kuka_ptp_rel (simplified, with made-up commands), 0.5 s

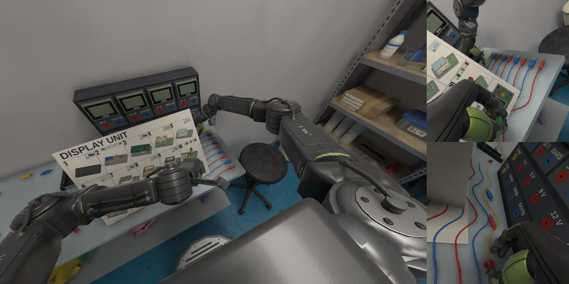R joints 75 31 -93 52 121 -47 -60, 620 -172 34, 3 3 -100, 44 90 4, 24, tips 15 27 125, 24 66 125, 6 66 125, -10 40 66, -22 39 59. L joints 61 11 -84 125 29 -98 74, 328 -76 114, 0 0 -100, -89 46 0, 4, tips 14 -36 125, 23 -53 124, 6 -58 125, -10 -43 56, -22 -42 51. Torso joints 430. Base. Head -25 49. Camera 94 -34 595, 59 -27 -76, -42 -91 0

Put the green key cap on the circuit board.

R: PTP_REL {A1 -2.59, A2 -1.68, A3 1.36, A4 -3.36, A5 0.24, A6 0.31, A7 -2.82}
R: GRIP(24.0)
L: PTP_REL {A1 0.00, A2 0.03, A3 0.03, A4 -0.09, A5 0.05, A6 0.10, A7 -0.07}
L: GRIP(0.0)
